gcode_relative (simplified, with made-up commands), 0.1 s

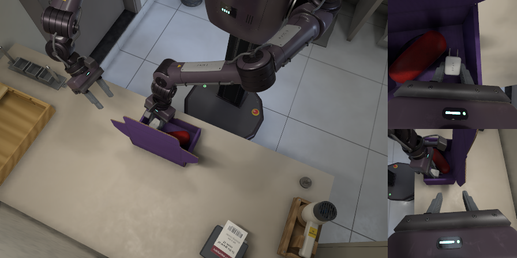R 576 -261 214, 11 59 -80, 97 11 21, 50. L 500 -120 41, 28 -9 -96, -12 -99 6, 36. Base. Camera 834 221 1048, -35 -18 -92, -51 86 3

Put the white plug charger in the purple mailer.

T2 G91 G1 X-0.1 Y-0.4 Z-5.3 A0.1 B0.2 C0.0 S50.5
